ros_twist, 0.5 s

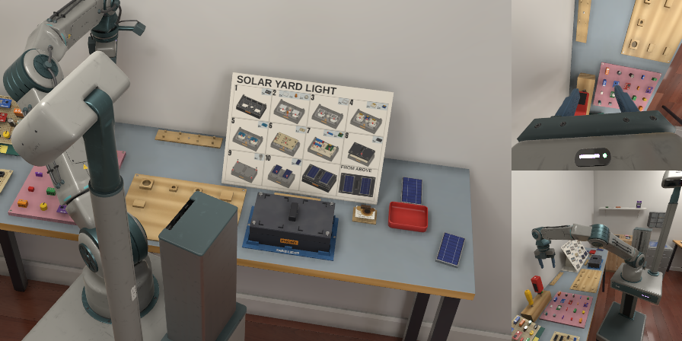R 418 -488 250, -1 0 -100, -55 83 1, 66. Base. Camera -643 791 1453, 32 -65 -69, -88 -47 3

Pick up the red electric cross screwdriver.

twist: {linear: {x: 0.167, y: -0.008, z: 0.007}, angular: {x: 0.00, y: 0.01, z: -0.44}}
gripper: {position: 0.066}
cmd_vel: {linear: {x: 0.000, y: 0.000}, angular: {z: 0.000}}
